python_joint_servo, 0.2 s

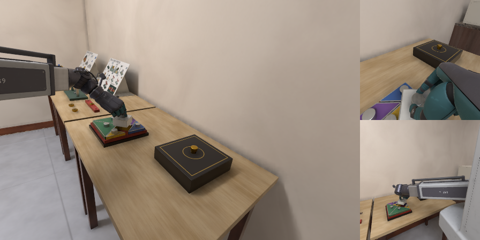R joints -52 81 51 -47 -71 131, 528 396 120, 43 31 -85, 57 -82 -1, 4, tips 15 29 121, 15 65 123, 7 33 70, -8 28 64, -17 31 56. Torso joints 685. Base. Camera 376 -388 448, 48 78 -40, 87 -48 11
arm.servo_j([-0.916, 1.415, 0.051, -0.824, -1.235, 2.284])
arm.gripper.move(0.004)
arm.move_thumb(0.015, 0.029, 0.121)
arm.move_index(0.015, 0.065, 0.123)
arm.move_middle(0.007, 0.033, 0.070)
arm.move_ring(-0.008, 0.028, 0.064)
arm.move_little(-0.017, 0.031, 0.056)
torso.move(0.685)
base.move(0.000, 0.000, 0.000)

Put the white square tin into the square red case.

arm.servo_j([-0.915, 1.405, 0.050, -0.829, -1.227, 2.279])
arm.gripper.move(0.000)
arm.move_thumb(0.017, 0.045, 0.116)
arm.move_index(0.018, 0.048, 0.118)
arm.move_middle(0.007, 0.032, 0.070)
arm.move_ring(-0.008, 0.028, 0.063)
arm.move_little(-0.017, 0.031, 0.057)
